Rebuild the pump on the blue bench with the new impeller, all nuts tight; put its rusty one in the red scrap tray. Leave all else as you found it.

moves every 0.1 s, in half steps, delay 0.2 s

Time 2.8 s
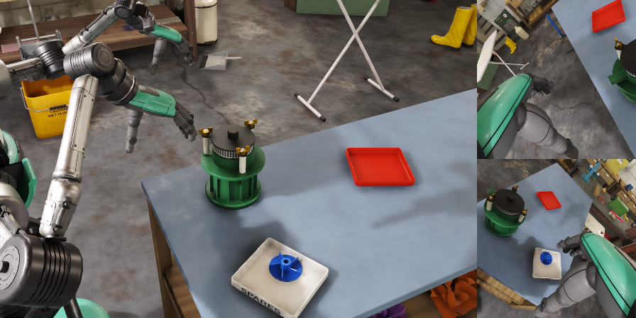C539 R461638438499600500587501549096t515488623i521606624m504606625r487607622l472604602e429637355 L453658557500600500414500450096t515512623i521394624m504394625r487393622l472396602e366659567

hold
B500501499
B500504495
B500508490
R498498502 B501513485
B501518480
B502523475
B502527470
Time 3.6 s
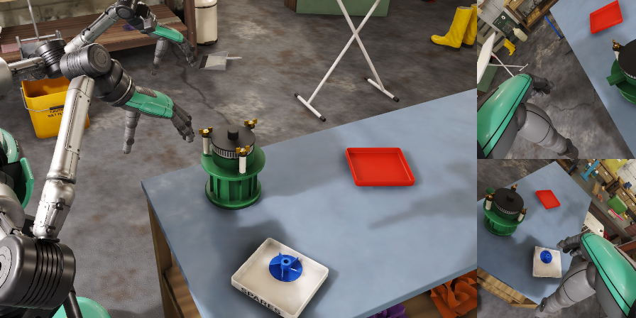C539 R459638438499600500589501546096t515488623i521606624m504606625r487607622l472604602e423636356 L454658556500600500412500452096t515512623i521394624m504394625r487393622l472396602e368659570

B503530466
B503534461
B503538456
B504542451
B504546448
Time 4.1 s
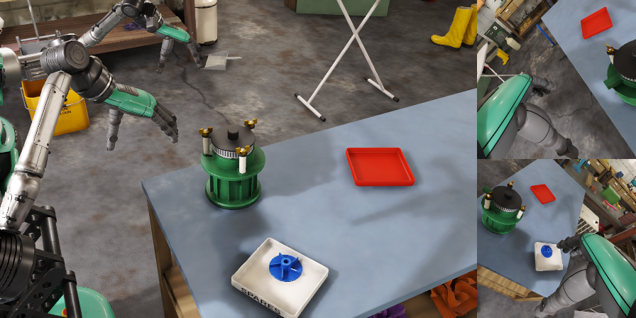C539 R450638439499600500593501536096t515488623i521606624m504606625r487607622l472604602e404636362 L460658557500600500407500463096t515512623i521394624m504394625r487393622l472396602e376659581

B505550444
B505553440
B506556436
B506558433
B507561430
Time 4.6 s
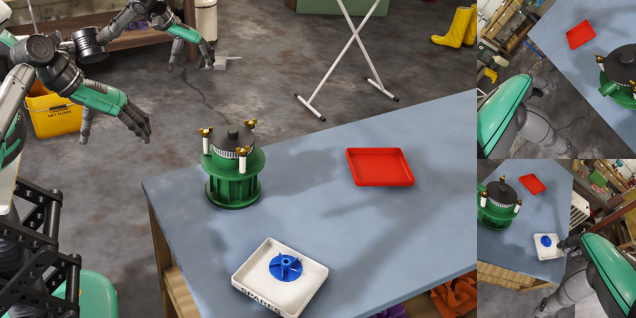C539 R436638442499600500599501517096t515488623i521606624m504606625r487607622l472604602e375637376 L468658556500600500402500482096t515512623i521394624m504394625r487393622l472396602e392659596

B508563427
B508566425
B508568423
B508570421
B509571419
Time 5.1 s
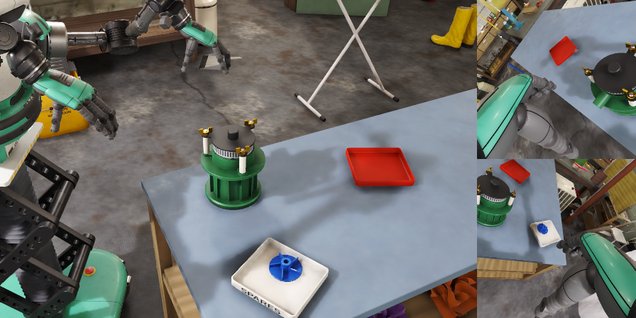C539 R419638450500600500600501492096t515488623i521606624m504606625r487607622l472604602e344637402 L479658552500600500400500507096t515512623i521394624m504394625r487393622l472396602e416659611

B509572417
B509573416
B509573416
B509574416
B509574415
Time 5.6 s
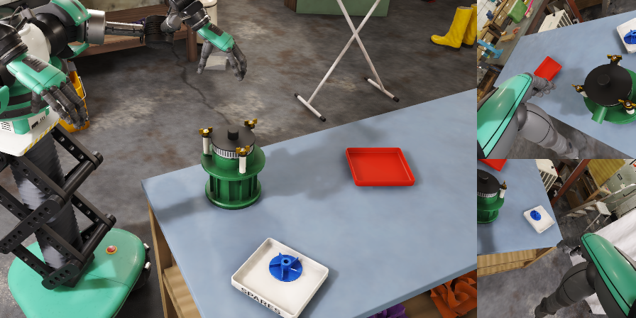C539 R403638464500600501593501464096t515488623i521606624m504606625r487607622l472604602e317637440 L490658545500600500406500535096t515512623i521394624m504394625r487393622l472396602e446659619

B509574415
B509573416
B509573417
B509572418
B509570419
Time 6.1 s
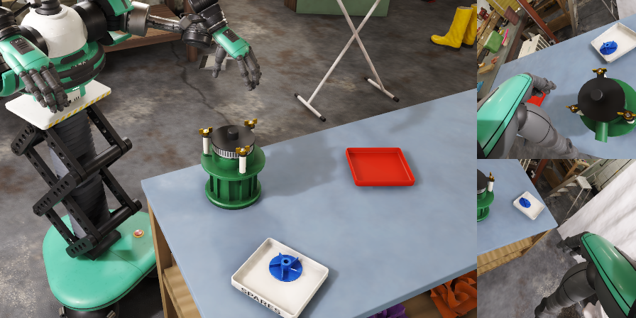C539 R392638482500600501579500438096t515488623i521606624m504606625r487607622l472604602e302637484 L498658535500600500421500561096t515512623i521394624m504394625r487393622l472396602e478659618

B509569421
L500500498 B508567423
B507565426
B507562428
B507561431
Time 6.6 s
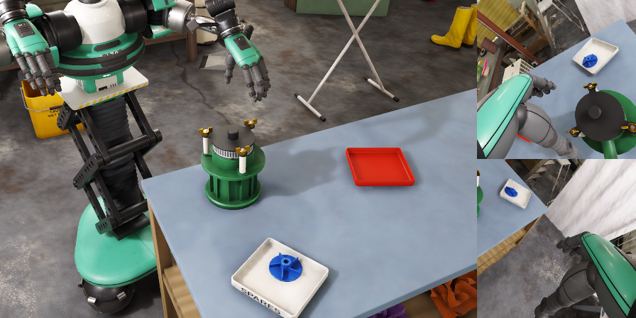C539 R387638502500600501558501419096t515488623i521606624m504606625r487607622l472604602e301637528 L504658523500600500441500580096t515512623i521394624m504394625r487393622l472396602e506659609

B506558434
B506555437
B505551441
B505548445
B504545449
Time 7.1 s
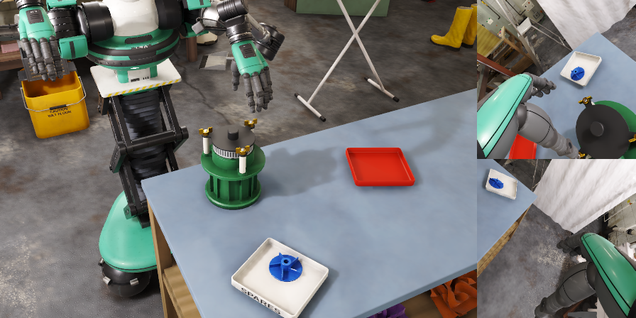C539 R387638519500600501538500407096t515488623i521606624m504606625r487607622l472604602e309637563 L505658512500600500461500592096t515512623i521394624m504394625r487393622l472396602e527659595

B504541453
B503537457
B503533462
B502529467
B502525472
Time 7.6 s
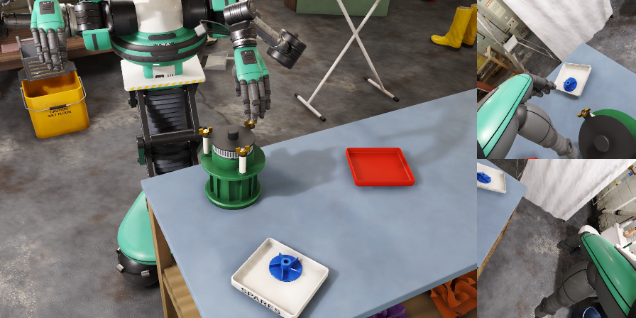C539 R389638531500600501522501402096t515488623i521606624m504606625r487607622l472604602e319637587 L505659504500600500477500597096t515512623i521394624m504394625r487393622l472396602e540659583

B501521477
B501517481
B501512487
B501507492
hold
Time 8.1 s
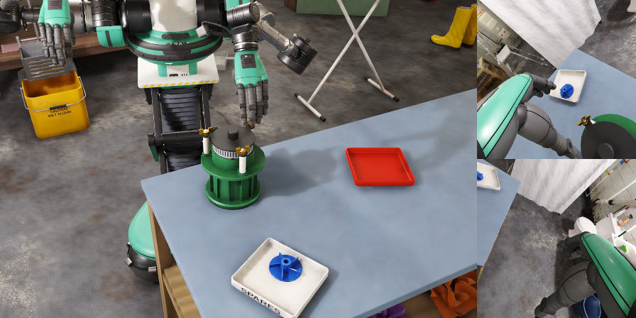C539 R391638537500600501513501401096t515488623i521606624m504606625r487607622l472604602e325636598 L504659500500600500486500599096t515512623i521394624m504394625r487393622l472396602e545659577

hold
hold
hold
hold
hold
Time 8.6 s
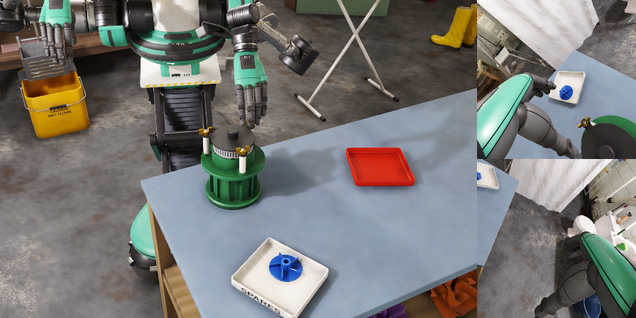C539 R390638537500600501512501401096t515488623i521606624m504606625r487607622l472604602e326636598 L503658500500600500486500599096t515512623i521394624m504394625r487393622l472396602e546659576

Lm500502500
Li498500500m500519499r500511501l500502501
Li496500500m500544485r500542494l502524507
Li495500500m501555462r502563467l506554496
Lm502540457r503550448l507561468
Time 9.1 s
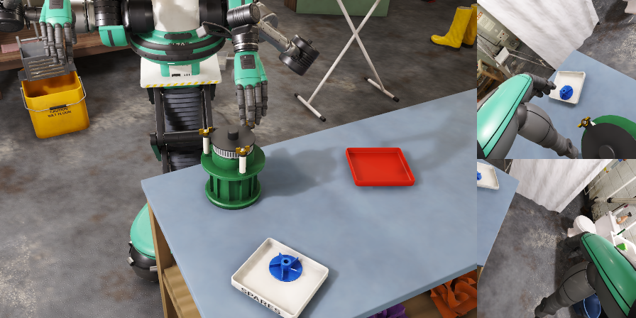C539 R391638537500600501512501401096t515488623i521606624m504606625r487607622l472604602e326636598 L503658500500600500486500599096t515512623i520394624m504407625r487401622l472398603e546659576

Li498500500m502517469l505538455
Lm501504488l501511465
Lm500501494l500500486
Li500501500m500500495r500500495l500499494
L502508500500508500500t500494501i500506501
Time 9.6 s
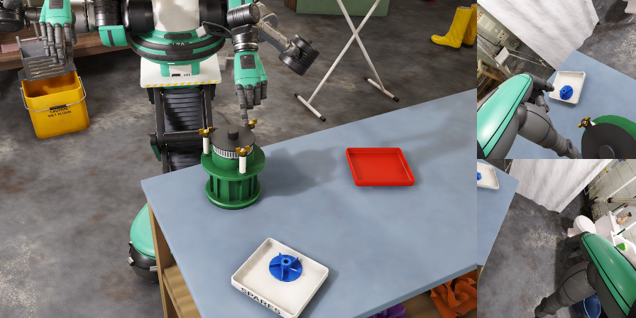C539 R391638537500600501512501401096t515488623i521606624m504606625r487607622l472604602e326636598 L503658500500600500486500599072t515512623i515395624m506456579r490460571l478462564e546659576

L504522500500520500500t500489501i500511501
L506534502500530500500t500488501i500514501
L508536503500534500500t500487500i500514500
L506538500500534500500t500487500i500513500
L506538500500534502500t500487500i500513500
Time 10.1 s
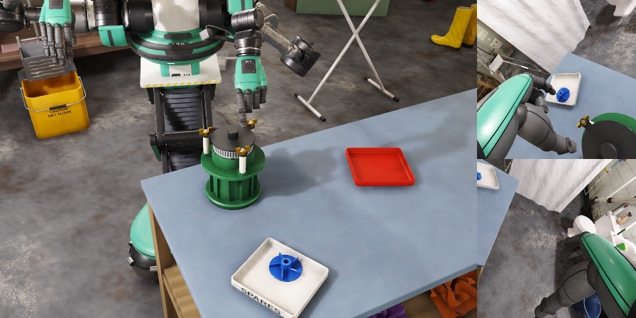C539 R391638537500600501512501401096t515488623i521606624m504606625r487607622l472604602e326637598 L504663500500600500501500600053t515500624i516409625m506456574r490460566l478461560e549663579

L506540500500534502500t500488500i500505500
L508538501500534500500t500496500i500505500
L508538501500534500500t500498500
L506538502500534500500t500498500
L506536502500534500500t500494499i500506499l500500499
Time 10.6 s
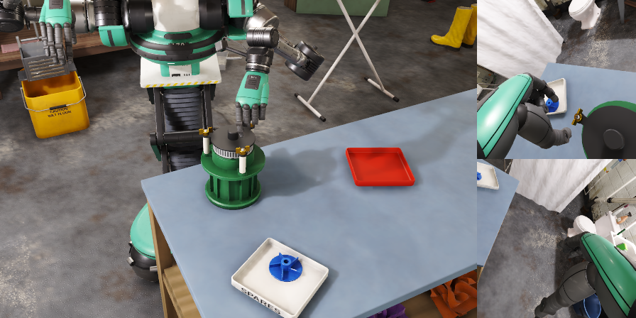C539 R391638537500600501512501401096t515488623i521606624m504606625r487607622l472604602e326636598 L506673500500600500531500595030t515485624i516423625m506456574r490460566l478461560e552669584

L506534500500532500500t501479496i502521495m500500497r500500498l501499498
L504524500500522502500t500495500i500505500m500501500r500499500l501500500
Lt500505501i499493501m500500501
L500502502r500500501l500500501
Li499493501
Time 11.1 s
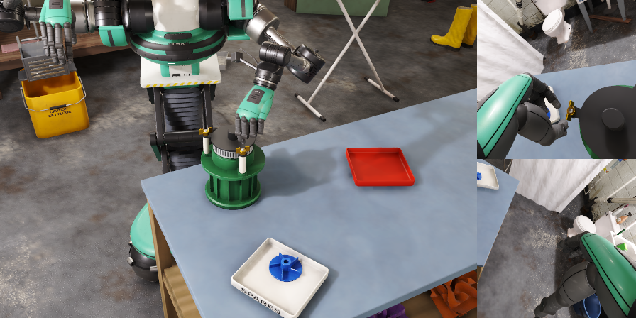C539 R391638537500600501512501401096t515488623i521606624m504606625r487607622l472604602e326636598 L507681500500600500553500585012t515473623i516435624m506457573r490460566l479461559e553672586

hold
L502502500
L510512503500500498500
L518522503
L516532503
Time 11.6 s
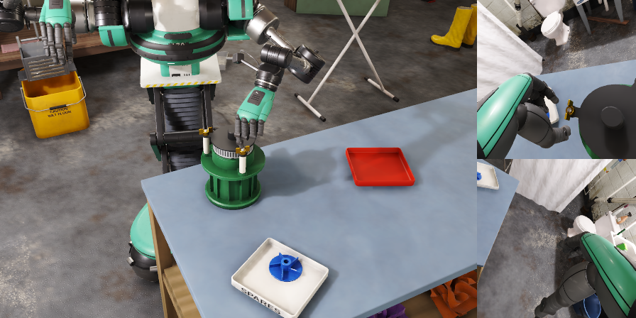C539 R391638537500600501512501401096t515488623i521606624m504606625r487607622l472604602e326636598 L508682500500600500553500585027t515482624i515424626m506456574r490460566l479461560e553672587

L512534505
L513526513
L520508524
L514500531
L504498530
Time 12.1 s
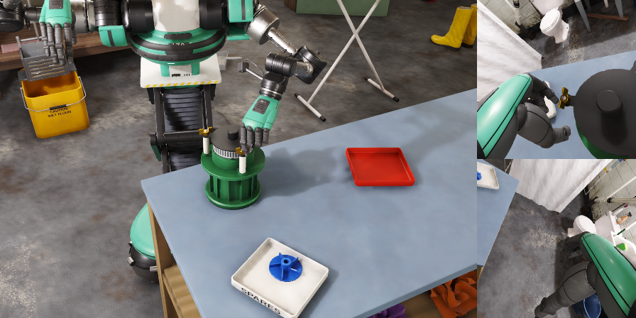C539 R391638537500600501512501401096t515488623i521606624m504606625r487607622l472604602e326636598 L512688503500600500553500585027t515482624i515424626m506456574r490460566l479461560e556675592

L498500520
hold
L498500502i501503500
Li501504499
hold
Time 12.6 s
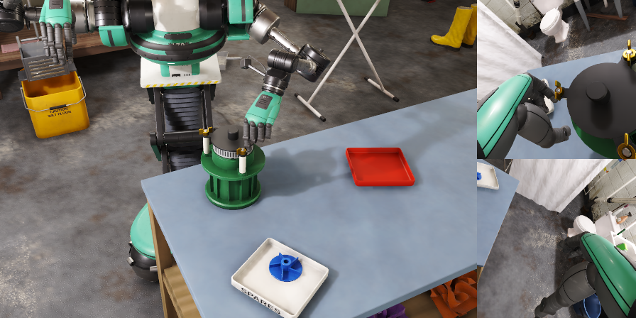C539 R391638537500600501512501401096t515488623i521606624m504606625r487607622l472604602e326636598 L513688507500600500553500585028t515482624i514422626m506456574r490460566l479461560e559675595

L493500510i501504500
L482498523i501504500
L468498522
L459498509
L459500489i502502500
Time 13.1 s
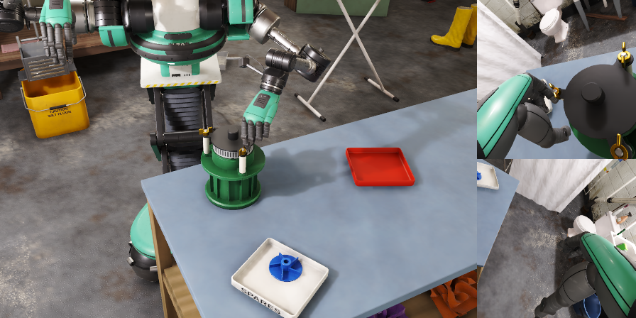C539 R391638537500600501512501401096t515488623i521606624m504606625r487607622l472604602e326636598 L510688509501600500553500585026t515482624i514425625m506456574r490460566l479461560e559676596

L466502471
L483502461i501498501
L505502458i500495501
L525500466i499494501
L540498479i499494500
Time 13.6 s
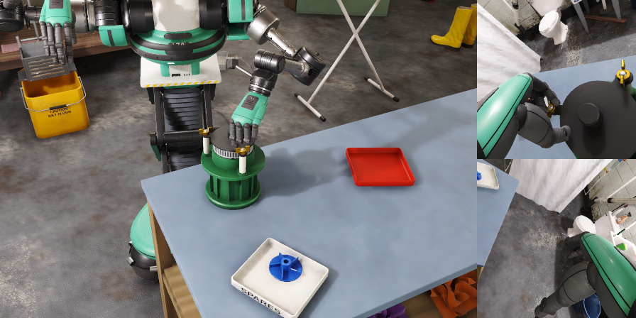C539 R391638537500600501512501401096t515488623i521606624m504606625r487607622l472604602e326636598 L504688503500600500553500585024t515482624i517429625m506456574r490460566l479461560e554676590

L544498499i498495500
L543500519i498497500
L525500534i498501500e530496532
L509498541
L489498539i500506499
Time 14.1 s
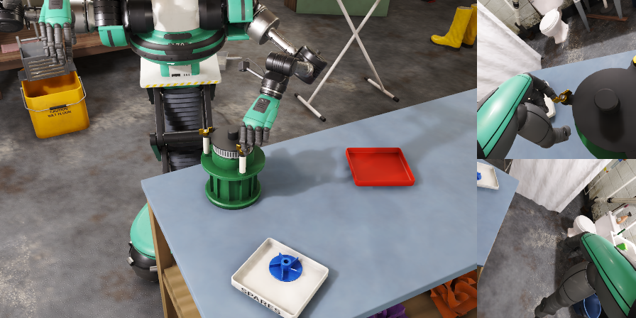C539 R391638537500600501512501401096t515488623i521606624m504606625r487607622l472604602e326637598 L512688504500600500553500585030t515482624i515418626m506456574r490460566l479461560e557675593

L472498530i501508499
L459498513i502509500
L454500496
L462500477
L477502462i501499500
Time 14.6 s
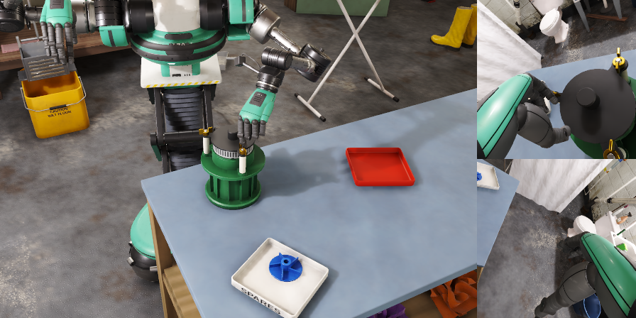C539 R391638537500600501512501401096t515488623i521606624m504606625r487607622l472604602e326637598 L507688509500600500552500585025t515482624i514428625m506456574r490460566l479461560e558675594

L499502458i501496500
L521502462i500494501
L536502477i499493501
L544500495i499494501
L543500515i499496500
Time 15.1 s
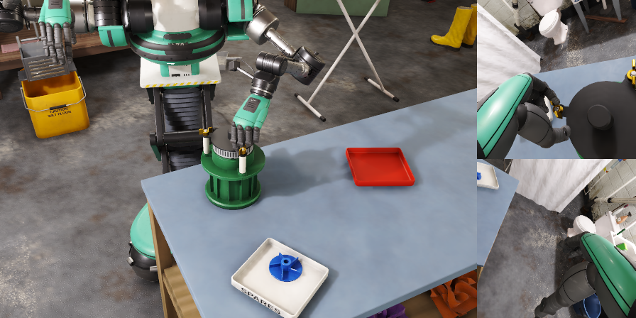C539 R390638537500600501512501401096t515488623i521606624m504606625r487607622l472604602e326637598 L506688501500600500554500584026t515482624i516426626m506456574r490460566l479461560e554674589

L534498531i499500500
L513500539i499503499
L493498542i499506499
L473498534i500508499
L460498519i501508500
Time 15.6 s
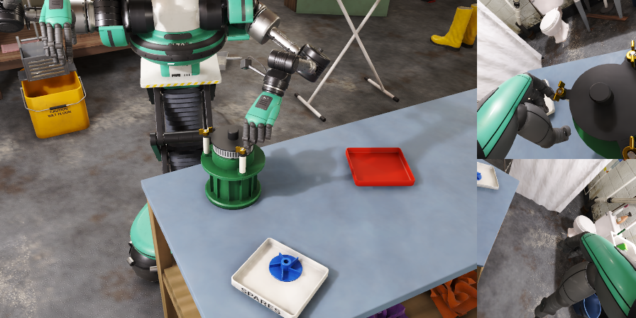C539 R391638537500600501512501401096t515488623i521606624m504606625r487607622l472604602e326637598 L512688507501600500553500585030t515482624i514418625m506456574r490460566l479461560e559675595

L456500499i502507500
L459500481
L475502466
L491504457i501497501
L515504461i500495501
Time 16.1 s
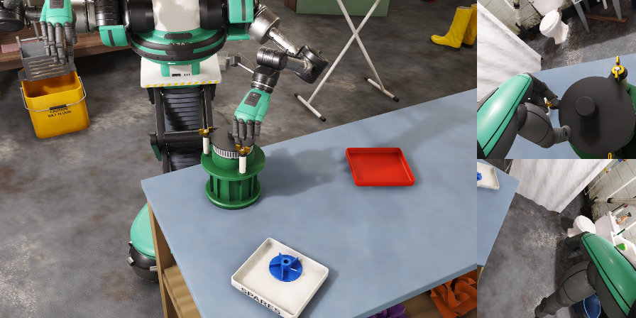C539 R391638538500600501512500401096t515488623i521606624m504606625r487607622l472604602e326637598 L504687507500600500553500585023t515482624i515431624m506456574r490460566l479461560e556675591

L534502471i500492501
L545500489i499494500
L546498508i498496500
L534498527
L519500540
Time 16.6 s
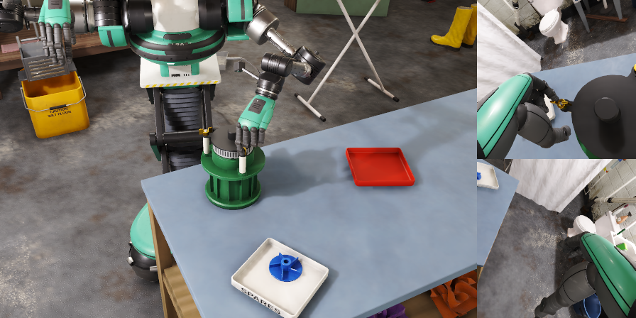C539 R391638537500600501512501401096t515488623i521606624m504606625r487607622l472604602e326637598 L510688502500600500553500585028t515482624i516420626m506456574r490460566l479461560e555674590

L497500540i499505500
L477500534i500507500
L464498521i501509500
L454498504i502508500
L457500485
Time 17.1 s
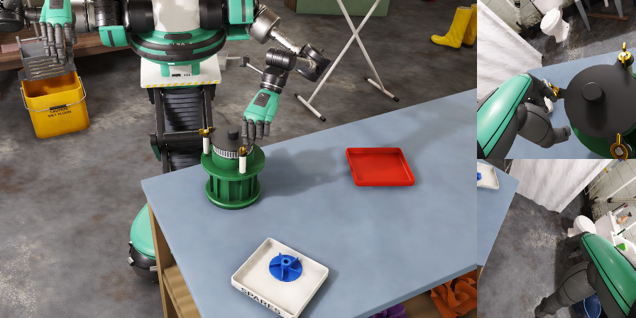C539 R391638537500600501512501401096t515488623i521606624m504606625r487607622l472604602e326637598 L510688509500600500552500585027t515482624i513423626m506456574r490460566l479461560e559675596

L466504467i502501500
L491500459i501499500
L513498461i500498500
L530498474i499497500
L539498491
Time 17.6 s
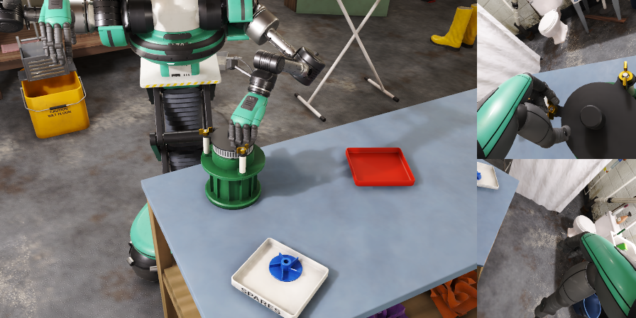C539 R391638537500600501512501401096t515488623i521606624m504606625r487607622l472604602e326637598 L505688502501600500553499585026t515482624i516426625m506456574r490460566l479461560e554675589

L526500498
L496502496
L475504490
L469502490
L479500492
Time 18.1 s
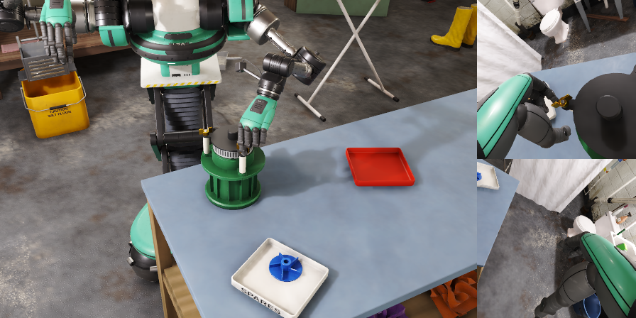C539 R391638537500600501512501401096t515488623i521606624m504606625r487607622l472604602e326637598 L507688500500600500553500585027t515482624i515424625m506456574r490460566l479461560e553675588

L490500497
L498500500
hold
hold
Lt500497500i500504500
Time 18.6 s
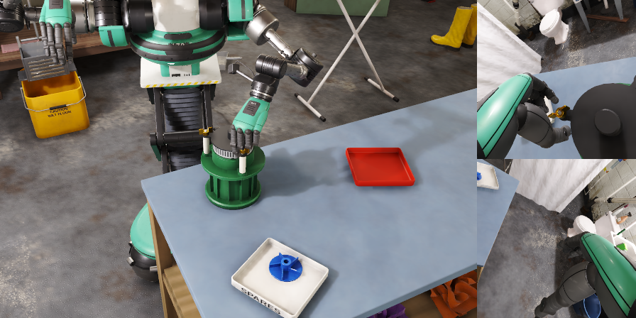C539 R391638537500600501512501401096t515488623i521606624m504606625r487607622l472604602e326637598 L505688499500600500553500585027t515482624i515424625m506456574r490460566l479461560e552675587

Lt500495500i500505500
Li500505500
Lt499496500i500505500
Lt500496500i500505500
Lt500496500i500506500
Lt500496500i500506500
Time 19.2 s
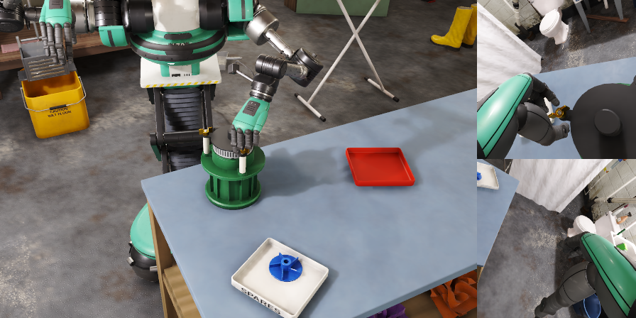C539 R391638537500600501512501401096t515488623i521606624m504606625r487607622l472604602e326637598 L505688499500600500553500585017t515476624i515431626m506456574r490460566l479461560e552675587

Lt500496500i500506500
Lt500496500i501506500
Lt500496500
Lt500496500i500501499
Lt500495500
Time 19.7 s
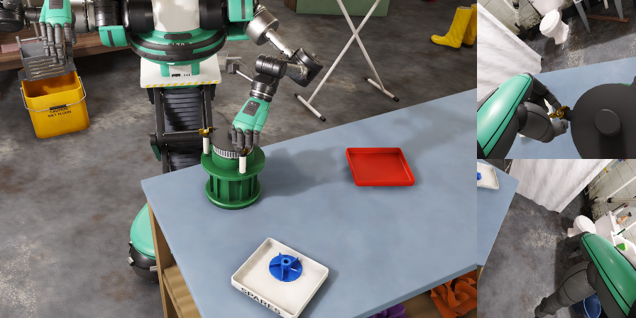C539 R391638537500600501512501401096t515488623i521606624m504606625r487607622l472604602e326637598 L504688499500600500553500585008t515470624i516438626m506456574r490460566l479461560e552675587

Lt500495500
Lt500499500i500502500
Lt500496499i501507499m500500499r500500498l500500499
Lt500496498i501508498m500500497r500500497l500500497
Lt500494498i501509498
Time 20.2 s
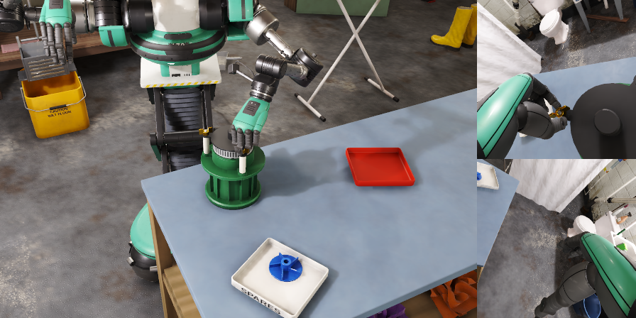C539 R391638537500600501512501401096t515488623i521606624m504606625r487607622l472604602e326637598 L505688499500600500553500585005t515467625i515437626m506456574r490460566l479461559e552675587

Lm500500497r500500497l501500497
Li501507498m500500497r500500497
L500494502m500500497l500499498
L500492500m500500497r500499498l500499498
hold
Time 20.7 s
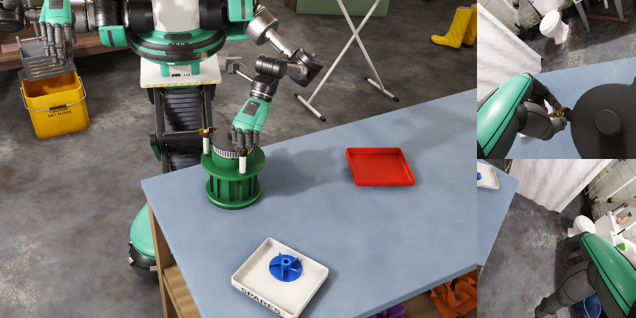C539 R391638537500600501512501401096t515488623i521606624m504606625r487607622l472604602e326637598 L504688499500600500553500585004t515466624i515439626m506456569r491460561l479461555e552675587

hold
Lm500500498r499499499
hold
hold
L500490502
L502476502
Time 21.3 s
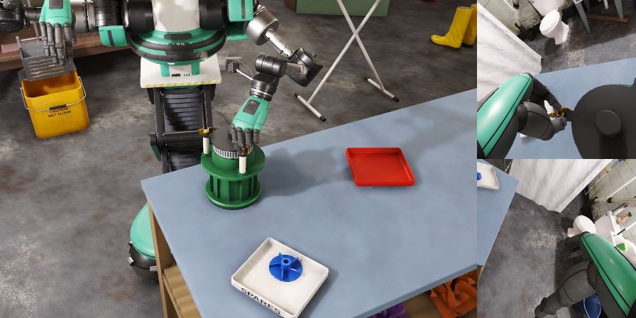C539 R391638537500600501512501401096t515488623i521606624m504606625r487607622l472604602e326637598 L504687499500600500553500585004t515467624i515439625m506456566r490459560l479460554e552675587

L510468505500498500500
L521468510500496500500e514482505
L541486517500492500500e526488522
L558510525500488500500
L570542529500484500500t502494498
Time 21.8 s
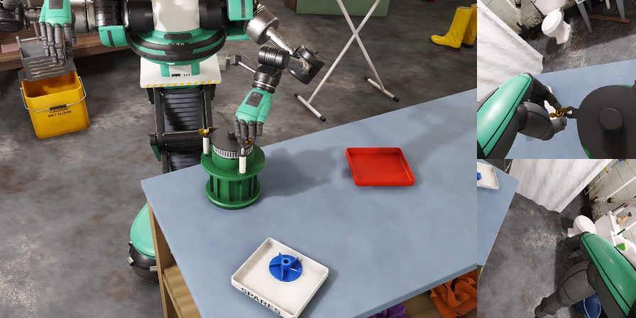C539 R391638537500600501512501401096t515488623i521606624m504606625r487607622l472604602e326636598 L509682501501600500551500586004t515467624i515439625m506456566r490459560l479460554e554672588

L574564530500482500500
L572580530502482500500
L566588529502482500500
L562590527500482500500
L562592527500482500500
